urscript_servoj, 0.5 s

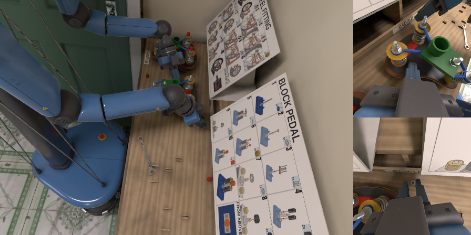R joints -18 9 81 -4 -56 6, 598 -62 70, 56 12 -82, 22 -98 1, 22. L joints 8 -2 88 46 -71 -77, 500 118 66, 37 -64 -68, -87 -50 -1, 0. Torso joints 815. Base. Camera 432 -544 865, 7 52 -85, 99 3 11
servoj([-0.3109, 0.1638, 1.4153, -0.0670, -0.9715, 0.1074]) # right
rq_move(196) # right
servoj([0.1313, -0.0295, 1.5334, 0.8032, -1.2350, -1.3525]) # left
rq_move(255) # left
set_torso([0.815])
set_base([0.000, 0.000, 0.0000])

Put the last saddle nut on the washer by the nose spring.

servoj([-0.3119, 0.2089, 1.2817, -0.0772, -0.8836, 0.1285]) # right
servoj([0.1285, -0.0257, 1.5203, 0.7962, -1.2333, -1.3526]) # left
rq_move(254) # left
set_base([0.000, 0.000, -0.0002])
